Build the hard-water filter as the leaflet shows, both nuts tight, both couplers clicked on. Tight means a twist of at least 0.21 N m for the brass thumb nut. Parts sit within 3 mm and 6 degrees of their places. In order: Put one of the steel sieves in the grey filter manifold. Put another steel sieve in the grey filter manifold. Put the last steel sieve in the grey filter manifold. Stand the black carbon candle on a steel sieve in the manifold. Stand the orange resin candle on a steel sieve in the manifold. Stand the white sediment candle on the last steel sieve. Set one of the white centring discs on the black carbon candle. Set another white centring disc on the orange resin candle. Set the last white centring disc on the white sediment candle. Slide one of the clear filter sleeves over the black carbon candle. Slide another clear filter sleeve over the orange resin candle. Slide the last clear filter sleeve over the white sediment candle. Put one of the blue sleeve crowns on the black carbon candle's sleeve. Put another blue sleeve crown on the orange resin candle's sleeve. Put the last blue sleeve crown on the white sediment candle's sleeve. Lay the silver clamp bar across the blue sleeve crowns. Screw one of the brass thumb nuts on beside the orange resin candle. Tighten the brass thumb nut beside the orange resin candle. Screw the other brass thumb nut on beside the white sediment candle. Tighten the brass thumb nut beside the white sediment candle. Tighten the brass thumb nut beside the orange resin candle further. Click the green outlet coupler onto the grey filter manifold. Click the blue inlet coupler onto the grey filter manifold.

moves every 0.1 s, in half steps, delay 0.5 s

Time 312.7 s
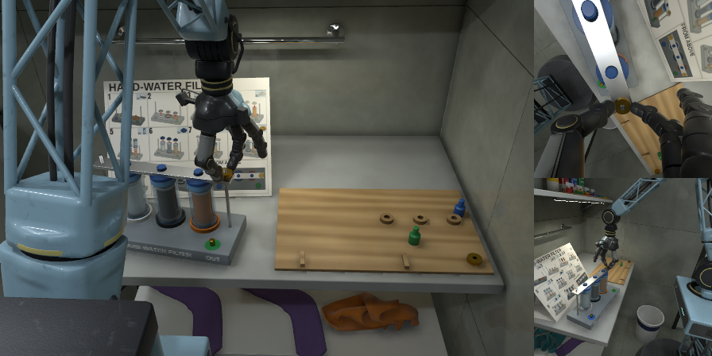C535 R473644465500600500562500578023t500475675i530597676m500522678r470595676e460501377

R500500500500590500500
R500500500500590500500
R500500500500590500500
R498500501500590500500
R500500500502590499500e490500500
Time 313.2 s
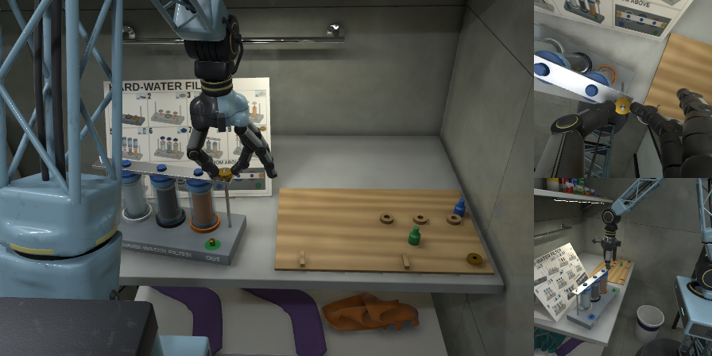C535 R473644464500600500600500508023t500476675i530597676m500522678r470595676e455501377

R500500500500590500500
R499500498500590500500
R497500500500590500500
R499500498499572498500
R500500500499550498500
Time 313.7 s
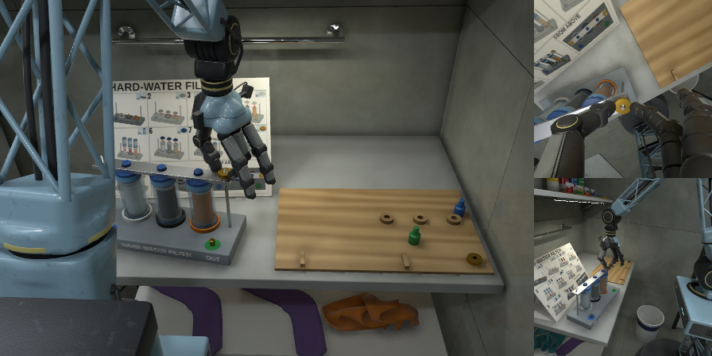C535 R472644464499600500574500432023t500476675i530597676m500522678r470595676e450501378

R500500500500530500500
R500500500500520500500
R500502500500512500500
R500502500
hold
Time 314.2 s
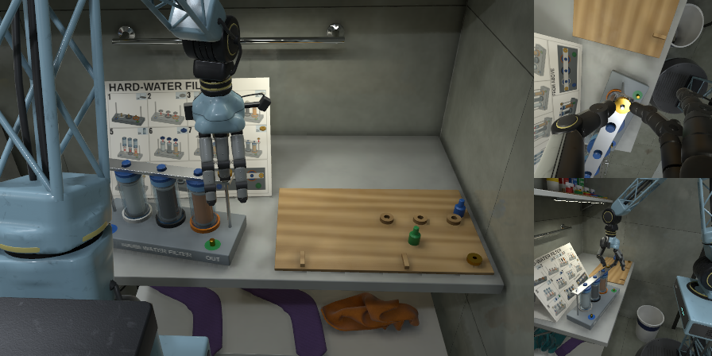C535 R472644464500600500509500400022t500476675i530597676m500521678r470595676e447501379

hold
Rt500510496m500483493
R500502500t500504499m500492498
Rt500499500m500500501
R500496500m500501500
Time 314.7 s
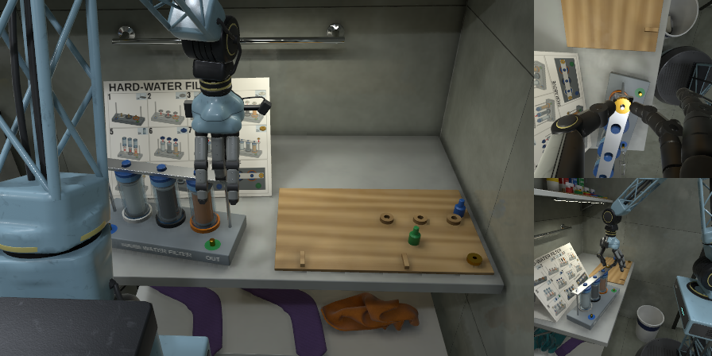C535 R472644464500600501495501400022t500476675i530597676m500521678r470595676e446501379

R500476500t500499500
R507460499498496501500m500500499
R538468492498474501500t500497500i500507497m500503500r500507497
R574492486500450500500t500494500i500516491m500507500r500517491
R594514482498438501500i500516490r500519489
R594524482500436503500i500512492r500516489
R593530484500438503500i500511492r500513490
R594532482500436500500i500510491r500510492
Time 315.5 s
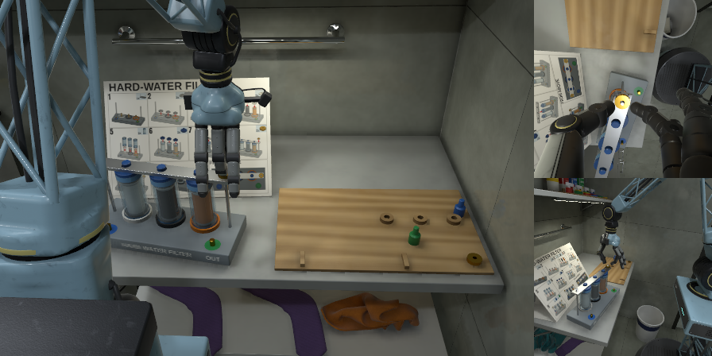C535 R473638464500600500499500400025t500474676i530597676m500523678r470595676e446500376

R596532481500436500500r500507494
R597532483500434500500i500505496
R599534481500434500500e565520519
R601534482500432500500r500501499
R603534480500430500500i500505496
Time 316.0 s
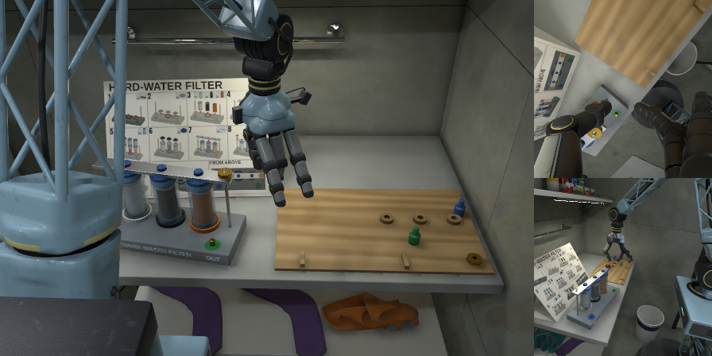C535 R497643460498600499551500414037t500469676i530618663m500529678r470619661e455502379

R606534481499428498500
R610536480499426498500i500502498
R614538479499424498500
R614540479499422498500
R612538478499422498500
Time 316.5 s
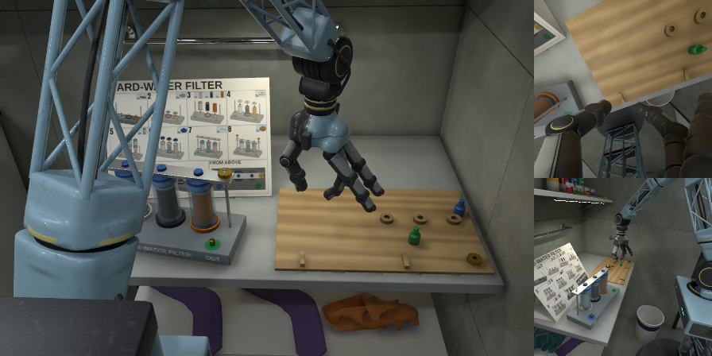C535 R522652455498600498591501459038t500468676i530622660m500529678r470624657e471507385

R613538477499422498500e588540487
R615538476500422497500e590542481
R616538477500424497500e588544477
R612538478500424497500
R612538478500422497500
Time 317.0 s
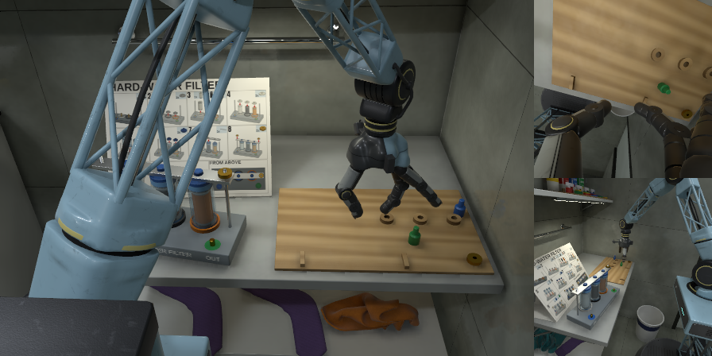C535 R551662450501600496596501527038t500468676i530624657m500529678r470624657e491515388

R609538478500424497500
R603534480500430497500
R583528484500444497500
R558520489500460497500
R533510493502476496500
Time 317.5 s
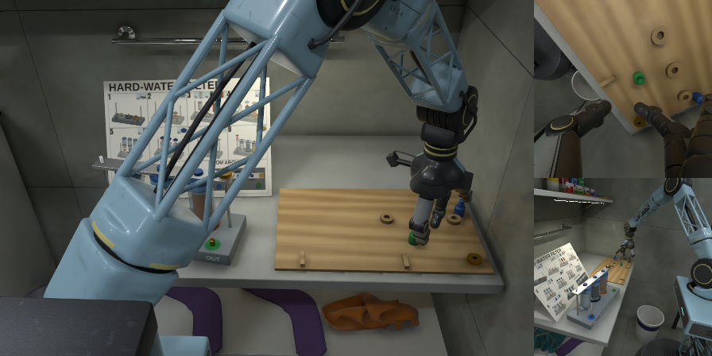C535 R581672445504600497556500583038t500468676i530624657m500529678r470624657e514527384

R514504499
R504500499502498499500
hold
hold
hold
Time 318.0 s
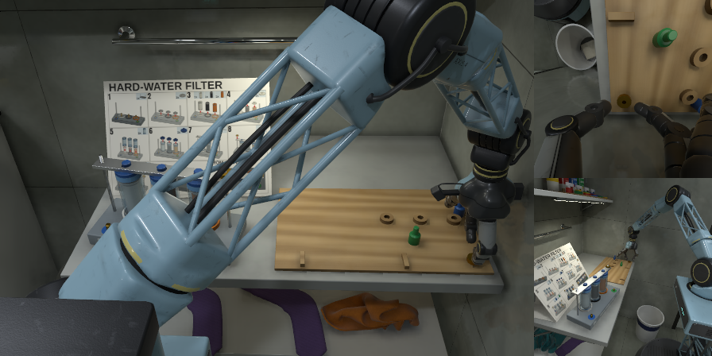C535 R603679440506600499508500600038t500468676i530624657m500529678r470624657e532540377

R500518500
R501534502
R501540502
R500530500
R499516498
hold
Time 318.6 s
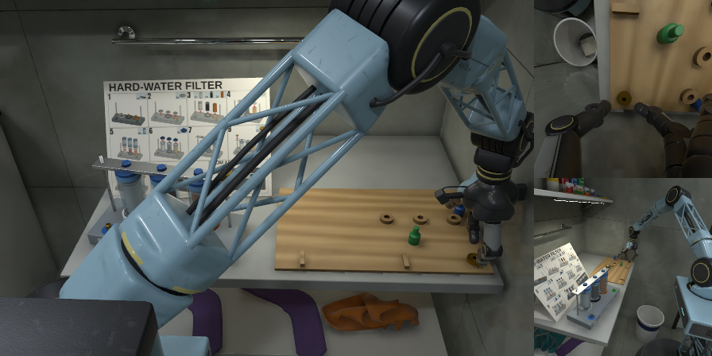C535 R604679440507600500505499600038t500468676i530624657m500529678r470624657e533540376

hold
Rt500503500m500497500
Rt500506500m500493500
Rt500510500m500491500
R499504498497500500500t500502499i500499501m500495499r500499501
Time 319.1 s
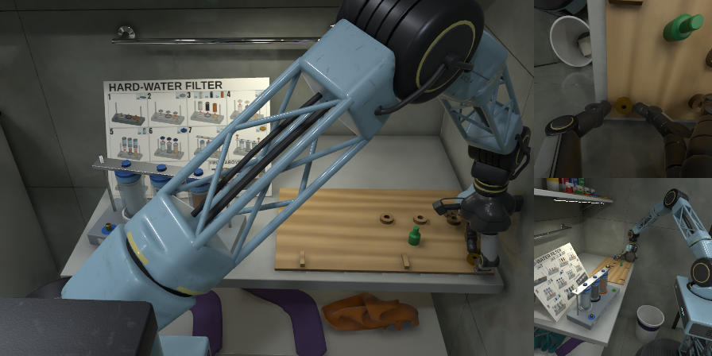C535 R604686441507600501505499600037t500468676i530624657m500529678r470624657e535544378

Rt500506498i500495505m500489497r500495504
Rt500511496i500493506m500482494r500493506
R499494498t500512496i500492506m500481494r500492506
R500478500t500513496i500491507r500492506
R494462502500498500500t500511497i500494504m500486496r500492506
R487452503500494500500t500507498i500497502m500492498r500492505
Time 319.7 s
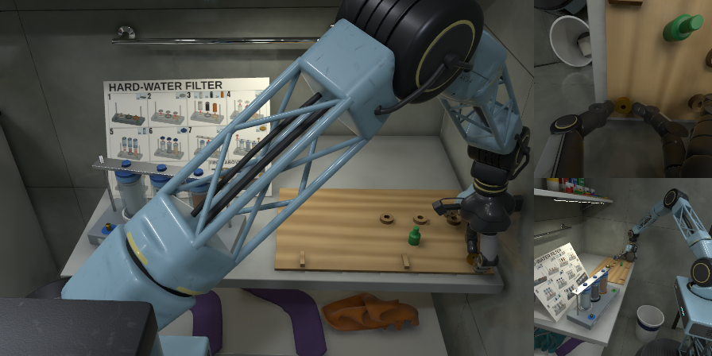C535 R604686441507600500505499600028t500474676i530624657m500525678r470624657e535544378

R464450506500482500500t500506499i500499501m500493498r500492505
R432452514500464500500t500507498m500490496r500492505e470454473
R404454519500448500500t500508497m500487495r500492505
R391454522500440500500t500510497m500485495r500492504
R385454524498438501500t500511496m500484494r500491504
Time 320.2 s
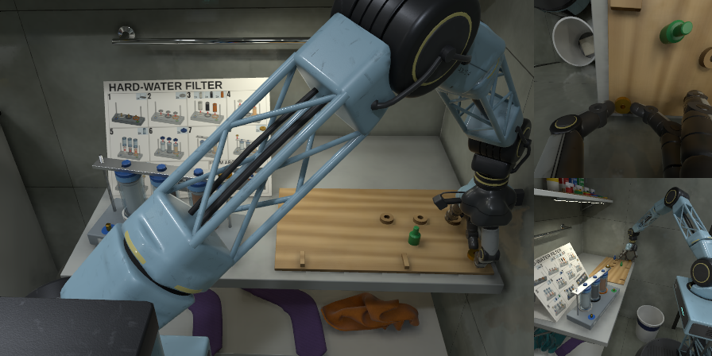C535 R603681441507600500504500600024t500475675i530608670m500522677r470612666e534542377

R384452523498440501500t500512496m500482494
R387452523498440501500r500496502
R387454523500438503500t500513496m500481494
R385454524500438503500
R385454524500438503500
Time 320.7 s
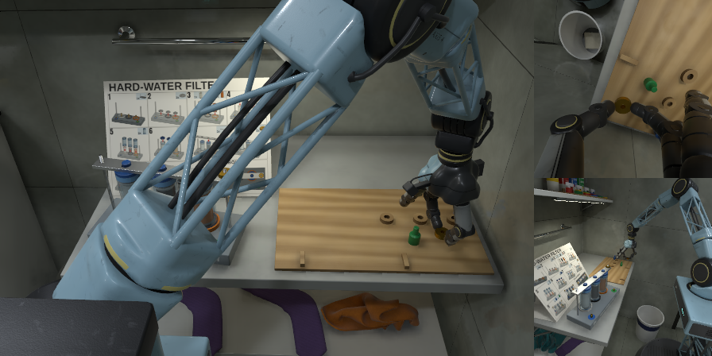C535 R582669445508600503465500594024t500475675i530608670m500522677r470600674e525530371

R385454524498438501500e468470474
R385454524498438501500
R387454523500438503500
R385454524500438503500
R387454526500438503500
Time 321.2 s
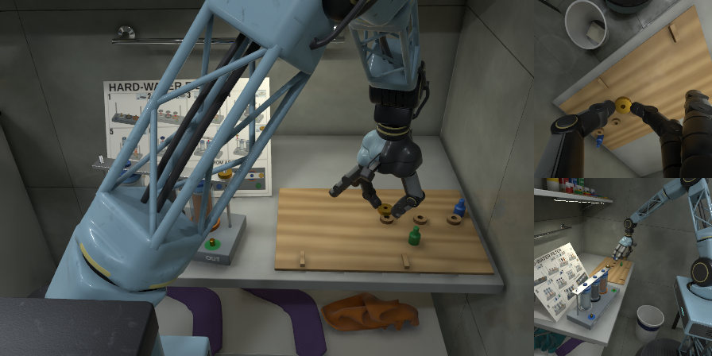C535 R553657451505600506421500561023t500475675i530608670m500522678r470595676e512517365

R384454525500438503500
R384456525500438503500
R383464524500438503500e490494498
R382474527500436503500e499502506
R381482528500434503500e505508516
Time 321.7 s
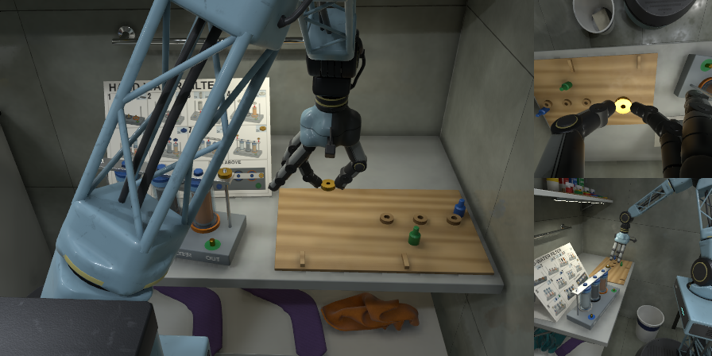C535 R523646457502600507400501510023t500476675i530608670m500522678r470595676e503510360

R378488528501434502500e510512528
R377494526500434500500e515516537
R377498526500434503500e517522546
R377500526500434503500e516526554
R378500528501434502500e514530561
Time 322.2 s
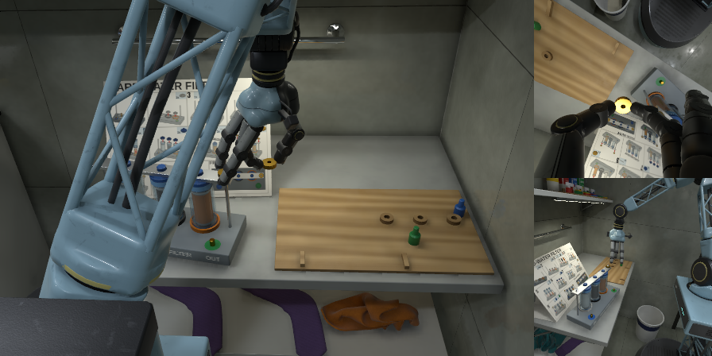C535 R493636463497600507411500454023t500476675i530608670m500522678r470595676e497507359

R377498526500434500500e513534570
R377500526500436500500e508536576
R378500525500436503500e500538582
R378500525500436503500e493542586
R379502526501434502500
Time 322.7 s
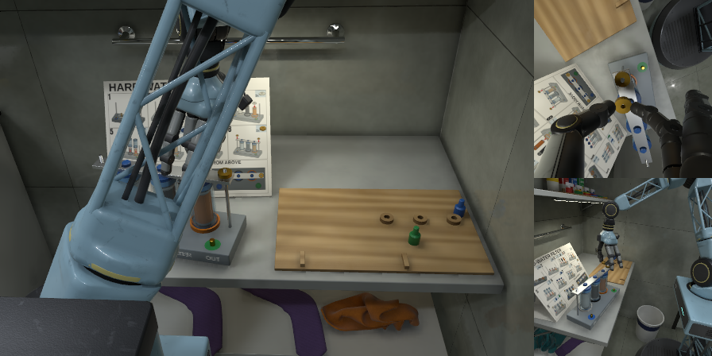C535 R461635469494600504453500412023t500476675i530608670m500522678r470595676e500511369

R385502524501438502500
R397500522501446502500t500512496m500480492
R413500517501454502500
R429504514501462502500
R446506510501472502500
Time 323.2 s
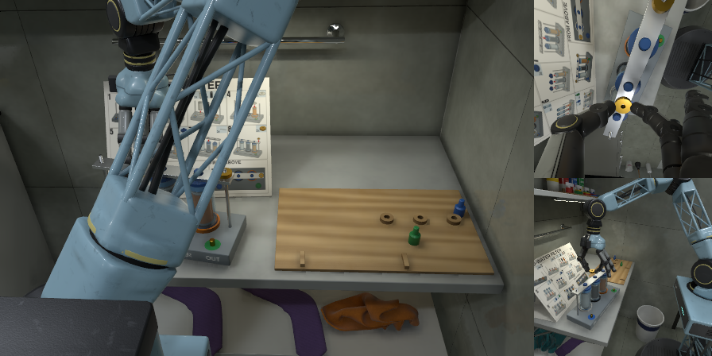C535 R429635476493600499510500401023t500476675i530608670m500522678r470595676e500521390

R465508508500482500500
R481506502500490500500
R493504501t500510497m500484494
Rt500506498i500499500m500490496r500499501
Rt500505498m500492497
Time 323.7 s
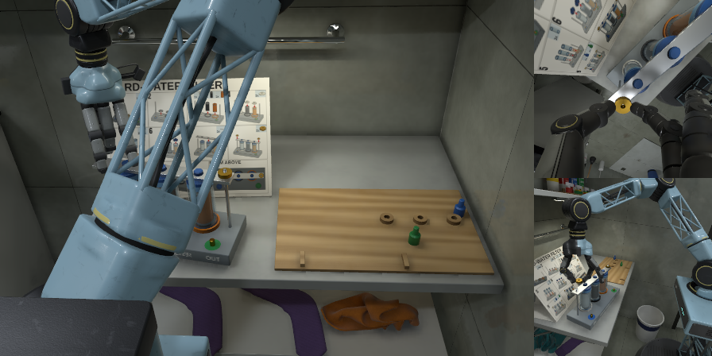C535 R406636481493600496552500415023t500475675i530608670m500522678r470595676e494531409

Ri500499501
Ri500495503
Ri500495503
Rt500505499i500498501r500501499
Ri500499500
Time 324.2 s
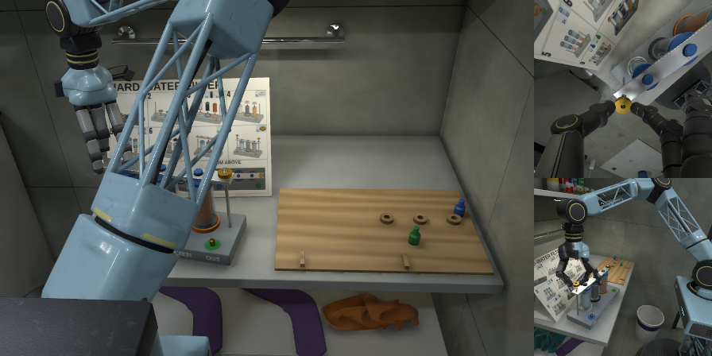C535 R402637482493600495557500418024t500475676i530607671m500523678r470594676e491534413

R499502498
R497506497502500499500t500506498i500498501
R499512496i500496502
R500514497
R500514500
R498516501
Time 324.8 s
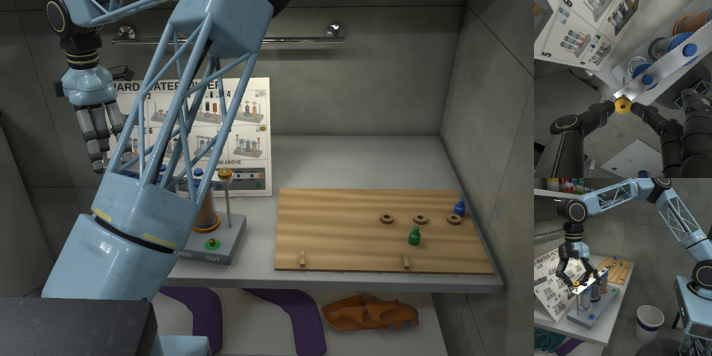C535 R402637482493600496557500418025t500474676i530603673m500523677r470594676e491534413

R500516500i500498501
R500516500
R500512500
hold
Ri500499500m500490497
